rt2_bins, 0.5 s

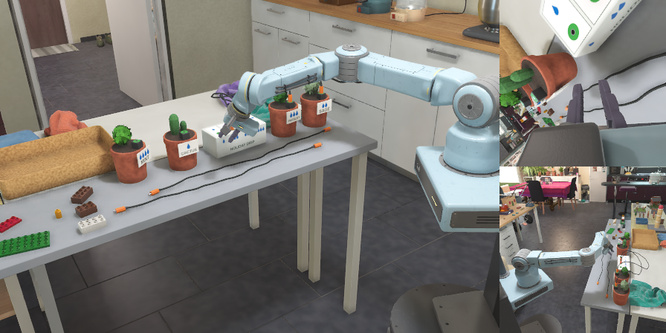R 745 -153 864, 53 -22 -82, -85 -7 -53, 22. Base. Camera 536 1239 1484, 8 -88 -46, -100 -7 -4

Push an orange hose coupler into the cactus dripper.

0 156 158 123 194 129 94 176 128 128 128
